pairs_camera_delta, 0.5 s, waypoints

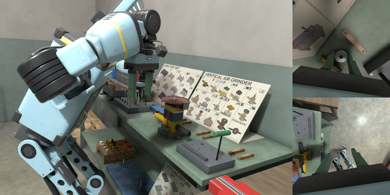R -18 -15 682, -7 97 23, -64 14 -76, 62. L -31 4 1612, -6 97 24, -52 17 -84, 39. Base. Camera 407, 7 -97 -24

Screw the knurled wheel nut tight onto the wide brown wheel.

R: position x=+0 y=+0 z=+0 | L: position x=+5 y=-35 z=-19 rotation rx=+0.1 ry=+0.1 rz=+0.0 grip=-10 | base forward=+0 left=+0 turn_left=+0.0
